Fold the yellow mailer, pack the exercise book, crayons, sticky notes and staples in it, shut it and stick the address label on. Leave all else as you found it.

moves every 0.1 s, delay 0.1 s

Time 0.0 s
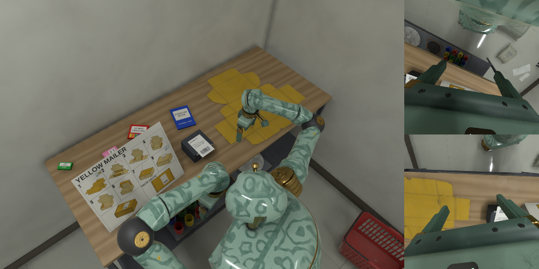C552 R555765458501600500442501418110e621737448 L515753364500600500443500418110e464687314

hold
R500497499 L501498499
R501492499e500496500 L501493499e506488495
R501486499e501490499 L501486499e510478492
R502480499501500501500e500485499 L502480499501500501500e511473491
R501475499e497485500 L501476499e511472491
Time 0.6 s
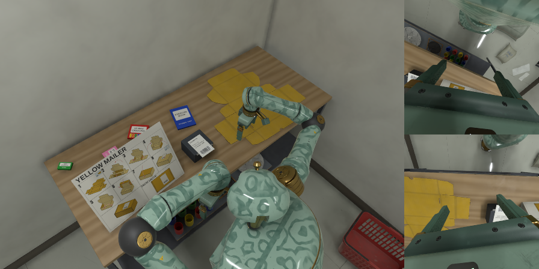C552 R555761457500600500442500418110e621735448 L516748364500600500443500418110e466683312

R500471499e497480501 L500471499e511471490
R500472500e498477500 L500472500e509473491
R500476500e499478499 L501477499e508476494
R500479499e499480499 L500479500e507478495
R500479500e499480499 L500479500e506479495
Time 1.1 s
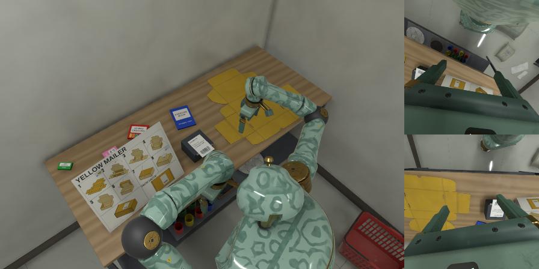C552 R555747457500600501442501418110e620725448 L516735364499600501443500418110e472668308

R500480500e499481499 L500480500e505480496
R500480499e500481499 L500481500e505480496
R500480499e500480499 L500480500e505480496
R500480500e500479499 L500480500e505480496
R500481500e500479498 L500481500e504480497
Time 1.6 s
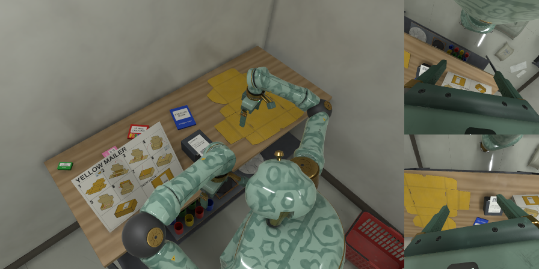C552 R555736457500600501442501418110e620714447 L516724364499600501443500418110e475657306

R500480500e500477498 L500480499e504479497
R500479500e500476498 L500479499e504479497
R500480500500500500500e500476498 L499480500e504480497
R499484500e501478498 L499484501500500499500e503482499
R499490500e502483498 L500490501e502486500
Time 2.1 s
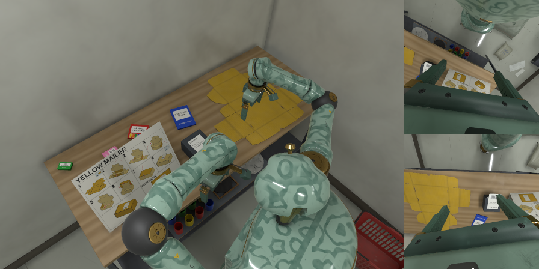C552 R555726457500600501442501418110e620702446 L516713364500600501443500418110e477646304

R500496500499500500500e501491499
hold
R500500500
hold
hold
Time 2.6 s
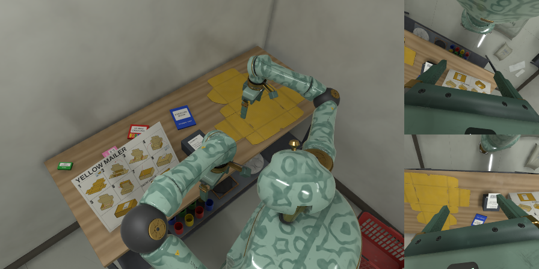C552 R555725458500600500442500418110e620697446 L516712364500600500443501418110e478642304

L500499499
R497500500501500500500
R490503501502500499500
R480508502503499499500
R469513502504498500500
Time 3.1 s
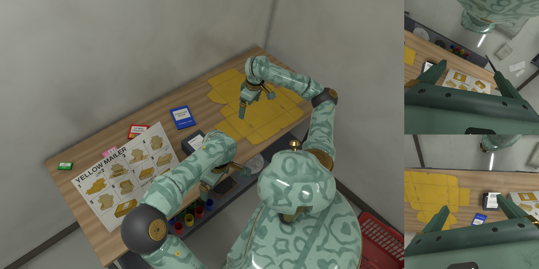C552 R552726458501600502442502418110e619698446 L516712364500600501443501418110e478642304

R458517501505498501500
R449522498506498501500
R441527492506497502500
R435531486507496504500
R431533478507496506500
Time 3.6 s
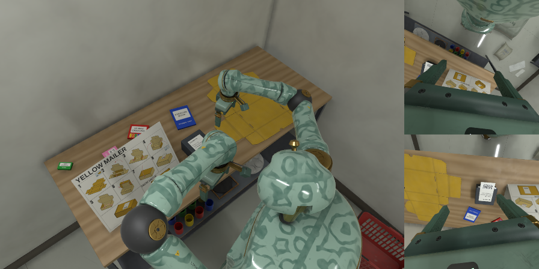C552 R526738456499599511446509416110e598705450 L516712364500600501443501418110e478642304

R429535469506496507500
R429536461505495508500e443537482
R431535454504495509500e446540475
R436532448502496510500e451539470
R443528445501496510500e457535466
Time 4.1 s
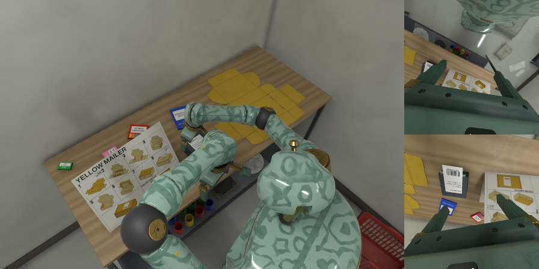C552 R489757436486597519452510413110e568722443 L515712364500600501443501418110e478642304

R451523444501497510500e464531465
R459517447500498510500e471527465
R467513453499498509500e477523469
R475509462499498507500e483517474
R483505471500499505500e488512480
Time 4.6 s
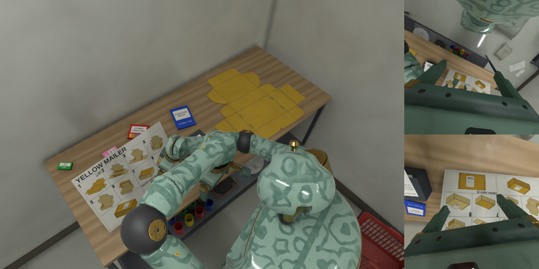C552 R467768409470594517455502411110e549737425 L515712364500600501443501418110e478642304

R490502483500499503500e494507488
R496500492
hold
R501499500500500501500
hold
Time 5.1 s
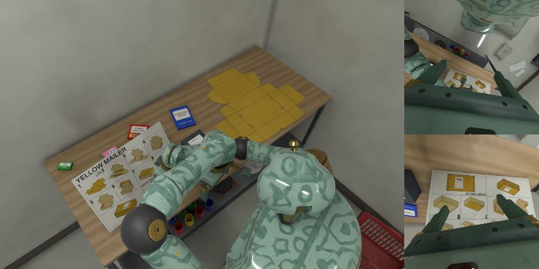C552 R464769403467593517456500410110e545740419 L515712364500600501443501418110e478642304

hold
B500497498
R500500500 B501491494
B501483490
B501476486
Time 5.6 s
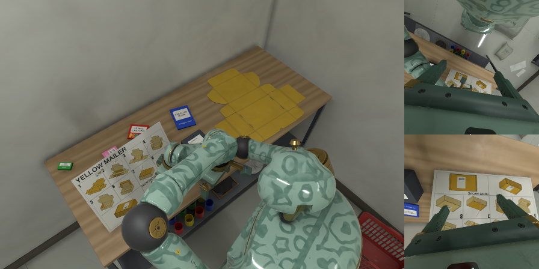C552 R466769406467593518454500411110e547740421 L517712366500600501442501419110e478642306

B502469482
B502463478
B502458475
B502453472
B502448469
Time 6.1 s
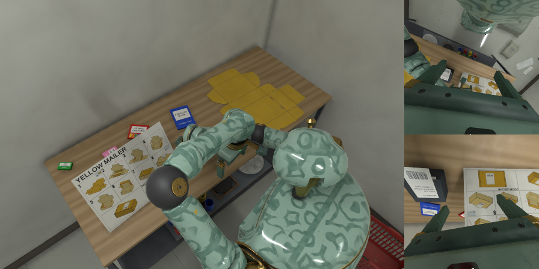C552 R484769430468593520448500415110e565740436 L532712386500600501436501424110e487642327

B502445466
B502442465
B502440464
B502438463
B503438463
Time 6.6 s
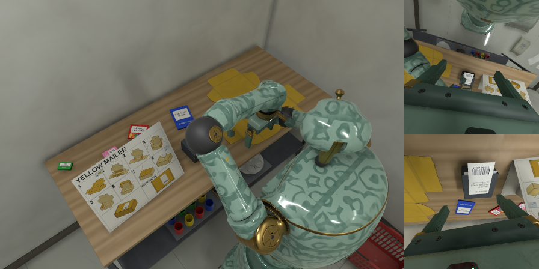C552 R517769465471593524437500422110e597740461 L559712416500600501426501433110e507642362

B503439464
B502441465
B502443466
B502446467
B502450470
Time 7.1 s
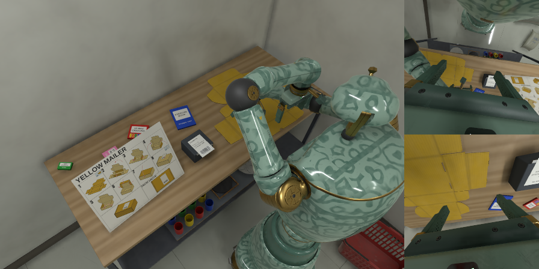C552 R556769497474593527427500431110e635740482 L591712443500600500418501443110e532642396

B502455473
B502460476
B502466480
B502473484
B501480487
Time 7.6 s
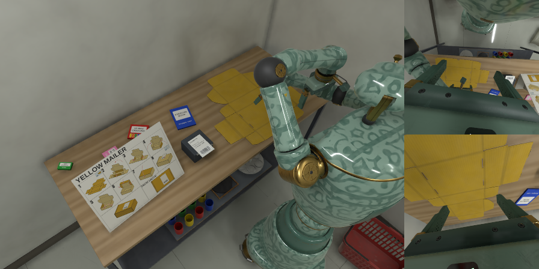C552 R585769516477593530421500438110e664740494 L615712458500600500413500451110e553642419

L498499498500500500500 B501487491
B500493496
hold
L499500499
hold
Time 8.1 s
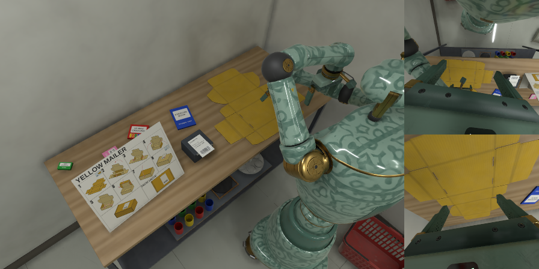C552 R591769520477593530420500440110e672740497 L620712461500600500412500453110e559642425

hold
hold
hold
hold
R501513505500499500496 L492516505501508499494
R502528511500499501487 L484531510503516497487
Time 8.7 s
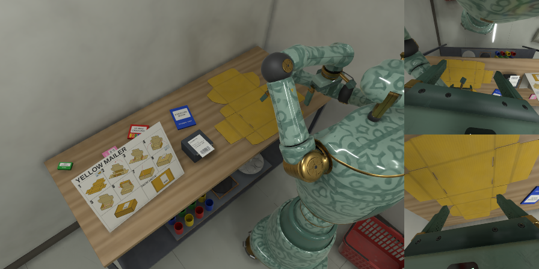C552 R591769520477593530420500440110e672740497 L620712461500600500412500452110e559642425

R499540517 L481537512503518497500
R494544521501500501494 L481535512503517497488
R489543524 L481537512504519497500
R485540525500500500500 L479541512505521498483
R486532524500501500500 L476547515506523498500
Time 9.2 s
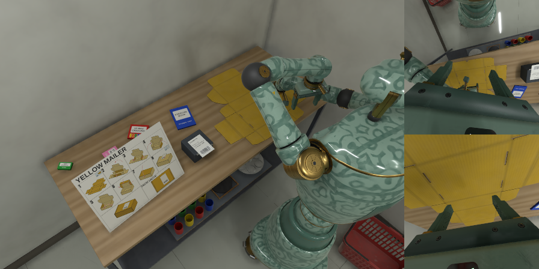C552 R589789529477592530421500439091e671745493 L610731467506600505402507483085e545659431

R489522519500501500500 L473553518507526497484
R494511510 L473555518507527497500
L472555518508527498489
L472554519509527499500
R501499500 L472555519510527499500
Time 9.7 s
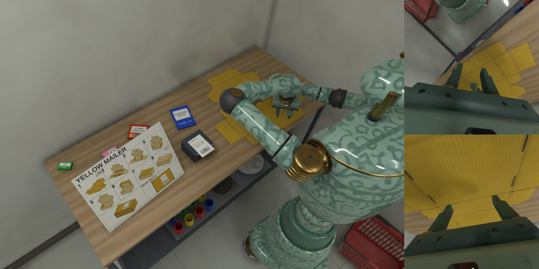C552 R584800536477593530420500440091e663743491 L596759476514598511405510531041e530689430

L472555519510526499500
L473553519510525499500
L477544516509521500500
L482533512508516501500
L490518508505508501500
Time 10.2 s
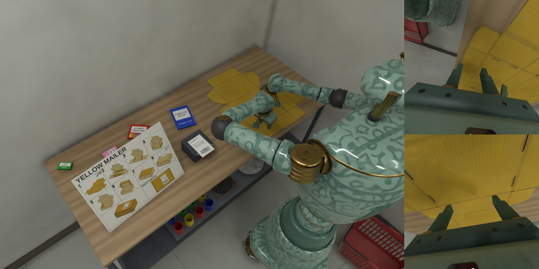C552 R584800536477593530420500440091e663743492 L582788485523596518430503571041e525714422

L496505504502502500500
L500499501
hold
hold
hold
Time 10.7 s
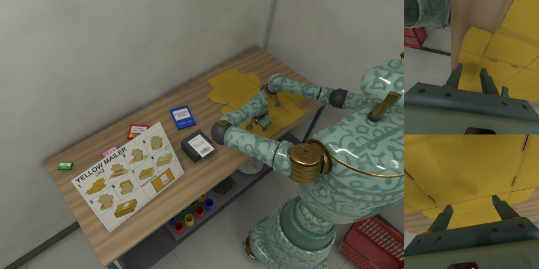C552 R584800536477593530420500440091e663743492 L579793487524595520435500576041e525718421

L501498500
hold
hold
L500499500
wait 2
R501513498
R501526497
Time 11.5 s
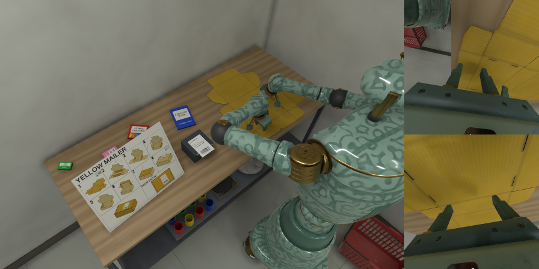C552 R584800536477593530420500440091e663743491 L579792487523595520435500576041e525718421

R501528497
R501521499
R500516500
R500512500
hold
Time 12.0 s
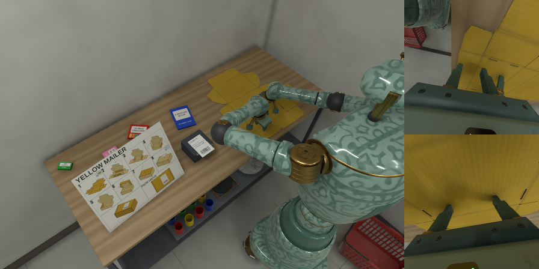C552 R585812536477593530420500440091e661745488 L579792487523595520435500576041e525718421

R503507498
R511507493
R521507487e529513503
R528508484
R530508484
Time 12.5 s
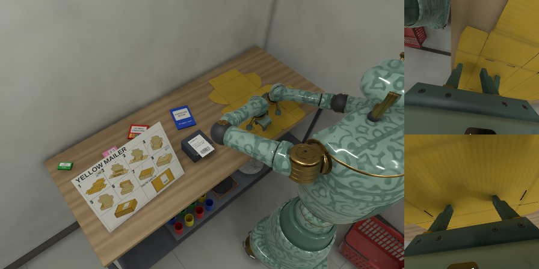C552 R589812533476592531421500439091e666748489 L579792487524595520435500576041e525718421

R530508484
R529508484
R529508484
R530508483
R530509484
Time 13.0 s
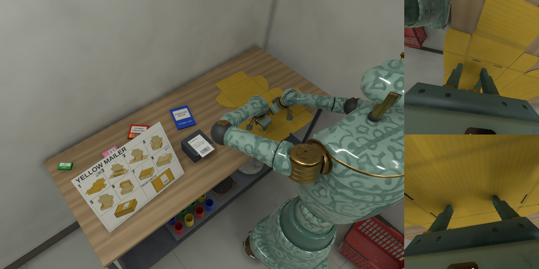C552 R602811526476592532421500439091e683754489 L579792487524595520435500576041e525718421

R529509484
R530509483
R530509483
R530509484
R527509485
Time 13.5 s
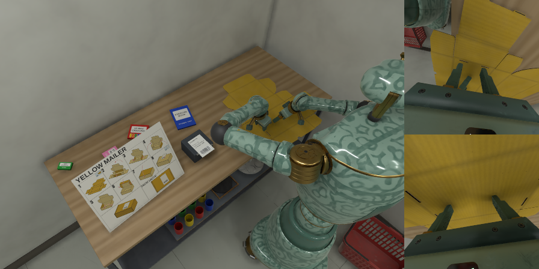C552 R615811518476592532421500439091e698756487 L579792487524595520435500576041e525718421

R519509489e515499499
hold
hold
hold
R505502498 L508501514
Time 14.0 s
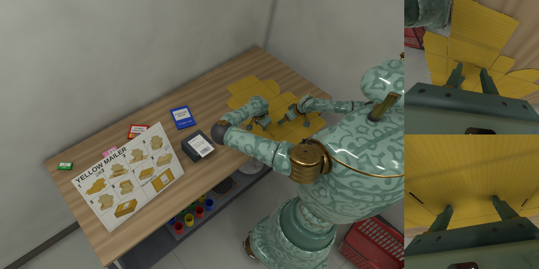C552 R620811516476592532421500439091e705756486 L579792487524595520435500576041e525718421

R506495498497501499486 L516503529
R510488500497500500500 L524507541
R516482502497499500461 L529512544
R528483504495498501500 L534518542
R539486506493498502470 L536523537
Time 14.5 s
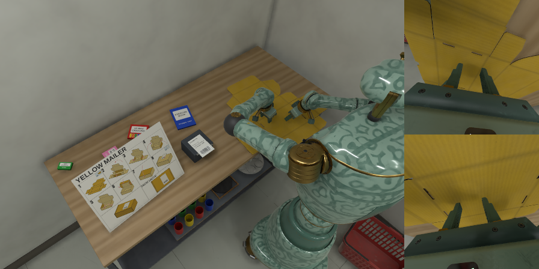C552 R626806516476593527421498439047e709754488 L590797505524595519436501577041e537721434

R548490508492497502500 L532527529
R552492509492497502482 L525527521
R555494510493498502500 L515523512
R558496511495499501500 L507517506
R559501512 L502514502
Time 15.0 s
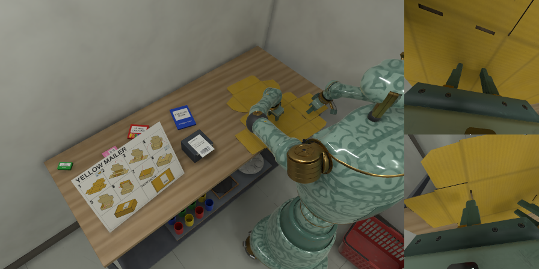C552 R653802521472595514424487436000e733740487 L602810516524595519436501576041e561731444

R558505513 L500512501
R554511513500500500500 L500507500
R546517513
R528524510
R509527506
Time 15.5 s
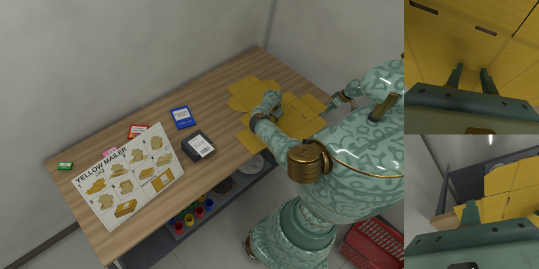C552 R681807528472595513424486436000e749727481 L602812517524595520436500576041e564733444

R497524506
R493517509
R495509511 L503506498
R499503510 L506507496
R501500509 L510507493
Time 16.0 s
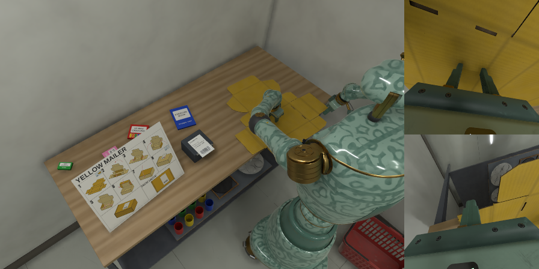C552 R680817532472595512424486436000e745733482 L603812517523595520435500576041e564733444

R501499510 L513507491
R501499509 L513507491e500501500
R502500507 L511507493e501500500
R501500504
L505507497
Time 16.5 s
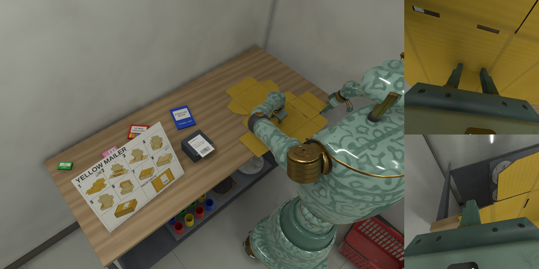C552 R681817536472595512424486436000e743734483 L607812514523595520435500576040e563732444

hold
hold
R504494496
R507487492
R507477492
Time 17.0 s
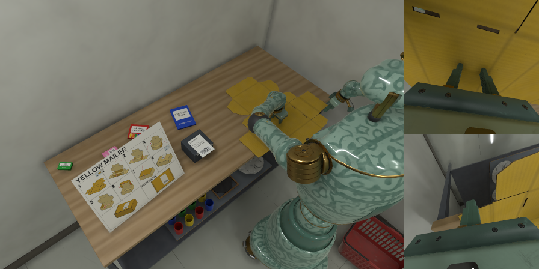C552 R682815535472595513424486436000e744733483 L607812514523595520435500576041e563732444

R504471493500500501500
R499478484504500502500
R493491471508501503500
R485499457511502504500
R477500448513502506500
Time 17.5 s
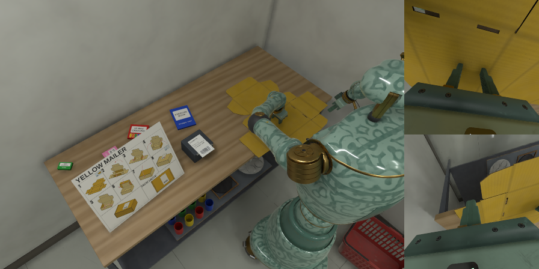C552 R681805525470593521424490436000e752723479 L607812514523595520435500576041e563732444

R471501444511501508500
R469503444508500509500
R467509446505500509500
R468517451503501508500
R477530470502501505500
